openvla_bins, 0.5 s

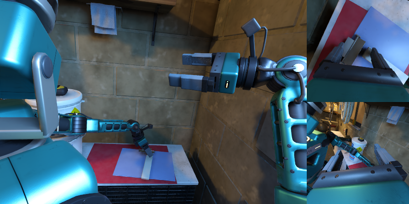R 69 -82 377, -90 -16 42, 42 -63 66, 94. L -32 298 945, 40 80 45, 35 32 -88, 80. Camera 621, 9 -94 -32

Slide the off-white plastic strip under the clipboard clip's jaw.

128 128 128 128 128 128 255 128 127 132 129 117 125 184
